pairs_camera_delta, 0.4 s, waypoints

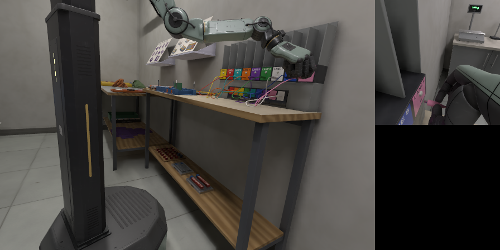R 455 -183 730, 40 82 41, 42 24 -88, 0, tips 23 41 129, 25 66 131, 8 53 77, -13 51 69. Base. Camera 934, 7 -97 -23

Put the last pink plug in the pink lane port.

position x=+8 y=-2 z=+4 rotation rx=-0.1 ry=+0.0 rz=-0.1 grip=+1 thumb thumb_x=+1 thumb_y=+3 thumb_z=-1 index index_x=+1 index_y=-3 index_z=-1 middle middle_x=+0 middle_y=+0 middle_z=+1 ring ring_x=+0 ring_y=+0 ring_z=+0 | base forward=+0 left=+0 turn_left=+0.1
